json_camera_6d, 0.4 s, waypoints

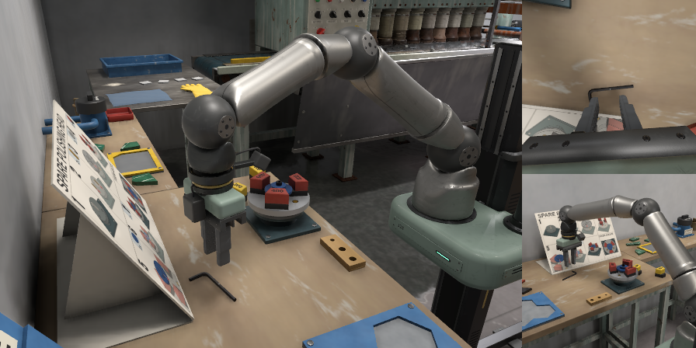R -74 128 685, 0 91 41, 61 33 -72, 31. Base. Camera 471, 1 -91 -41
{"arm": {"position": [-0.074, 0.128, 0.685], "rotation": [0.793, -0.255, 0.554, 0.610, 0.327, -0.722], "gripper": 0.031}, "base": [0.000, 0.000, 0.000]}

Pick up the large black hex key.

{"arm": {"position": [-0.077, 0.163, 0.693], "rotation": [0.779, -0.254, 0.574, 0.627, 0.319, -0.710], "gripper": 0.031}, "base": [0.000, 0.000, 0.000]}
